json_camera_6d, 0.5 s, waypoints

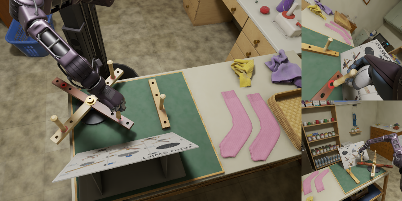R -126 22 719, -4 51 86, 92 36 -17, 10, tips 12 28 104, 20 51 105, 5 51 105, -8 35 47, -18 35 43. Base. Camera 1678, 4 -51 -86
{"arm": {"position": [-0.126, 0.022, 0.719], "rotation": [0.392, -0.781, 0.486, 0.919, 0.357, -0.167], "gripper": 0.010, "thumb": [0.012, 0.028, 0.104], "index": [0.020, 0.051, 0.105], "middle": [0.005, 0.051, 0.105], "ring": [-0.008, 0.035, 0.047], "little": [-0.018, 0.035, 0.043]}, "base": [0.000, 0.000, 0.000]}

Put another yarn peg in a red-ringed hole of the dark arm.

{"arm": {"position": [-0.124, 0.022, 0.727], "rotation": [0.392, -0.784, 0.482, 0.919, 0.353, -0.174], "gripper": 0.000, "thumb": [0.014, 0.040, 0.100], "index": [0.019, 0.045, 0.103], "middle": [0.005, 0.045, 0.102], "ring": [-0.008, 0.035, 0.047], "little": [-0.018, 0.035, 0.043]}, "base": [0.000, 0.000, 0.000]}
